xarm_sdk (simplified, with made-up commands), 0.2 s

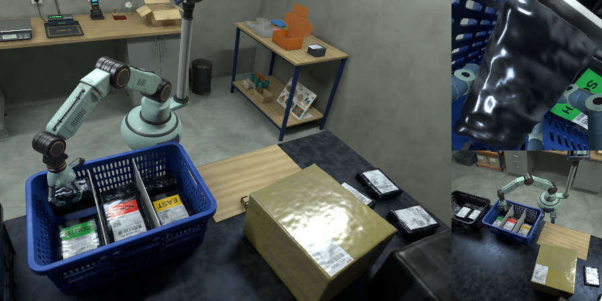R 228 -580 186, -1 0 -100, 95 -30 -1, 69, tips 0 -64 146, 20 26 144, -18 26 143. Base. Camera 1164 -757 1104, -52 58 -63, 70 71 8
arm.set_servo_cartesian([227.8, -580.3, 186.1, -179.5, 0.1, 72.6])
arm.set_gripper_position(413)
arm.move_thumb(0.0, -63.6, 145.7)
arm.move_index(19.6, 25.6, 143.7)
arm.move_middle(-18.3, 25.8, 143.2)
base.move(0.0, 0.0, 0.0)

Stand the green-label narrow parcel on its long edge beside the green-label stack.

arm.set_servo_cartesian([228.3, -580.8, 139.0, -179.5, 0.2, 72.6])
arm.set_gripper_position(325)
arm.move_thumb(0.0, -21.0, 140.4)
arm.move_index(5.6, -1.4, 132.7)
arm.move_middle(-3.6, -3.4, 131.1)
base.move(0.1, -0.1, 0.0)
